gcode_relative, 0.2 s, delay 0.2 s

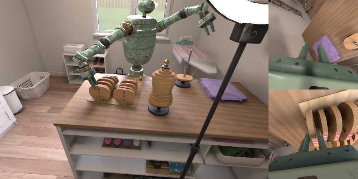R 386 -722 927, 30 26 -92, -66 75 -1, 26. L 716 84 1285, 68 -24 -70, -71 4 -70, 30. Base. Camera 1213 -1054 1443, -64 55 -53, 62 78 5

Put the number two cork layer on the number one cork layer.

G4 P0
